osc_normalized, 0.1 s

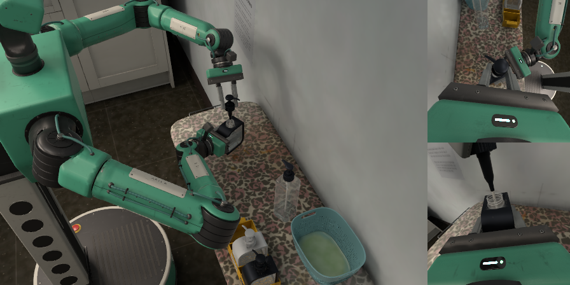R 589 -36 850, 88 43 -20, 44 -90 0, 50. L 585 -34 967, -11 -64 -76, -99 15 1, 31. Base. Camera 235 -1018 1882, 19 67 -72, 94 -34 -6

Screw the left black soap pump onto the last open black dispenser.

[0.000, 0.000, 0.000, 0.000, 0.000, 0.000, 0.28, 0.000, -0.004, -0.085, 0.000, 0.000, 0.000, 0.61, 0.000, 0.000, 0.000]
